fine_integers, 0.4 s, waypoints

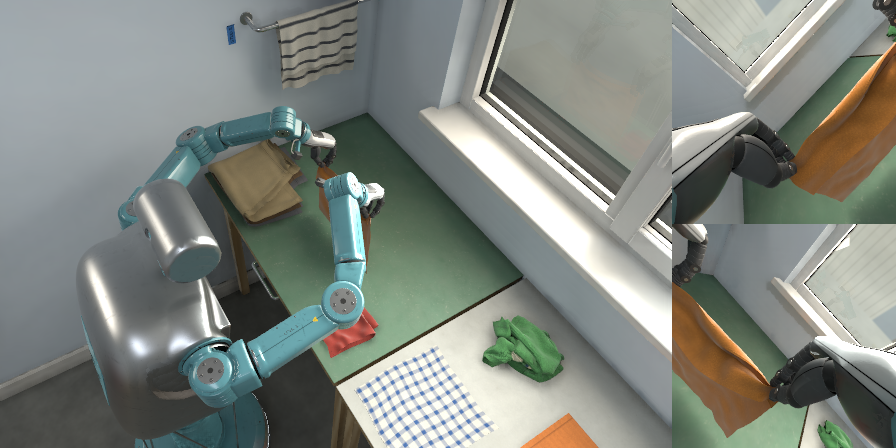R 637 18 1078, 7 1 -100, 99 15 7, 0, tips 15 37 126, 23 50 126, 4 51 126. L 640 262 1052, 7 -1 -100, -99 10 -7, 0, tips 15 -40 123, 21 -54 125, 4 -53 124. Base. Camera 35 -736 2218, 34 52 -78, 86 -52 3
63738,1755,107780,20166,23454,799,0,1541,3725,12556,2327,4995,12556,398,5068,12612,63979,26215,105233,-20766,22989,-828,0,1538,-4009,12300,2056,-5424,12453,425,-5295,12384,0,0,0

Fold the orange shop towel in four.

70008,1722,108000,19945,23193,1342,0,1677,5529,11957,2029,3869,12073,445,4507,12334,70067,26207,105414,-20512,22721,-1280,0,1632,-4460,12133,2072,-5038,12332,429,-5312,12384,9,0,-1
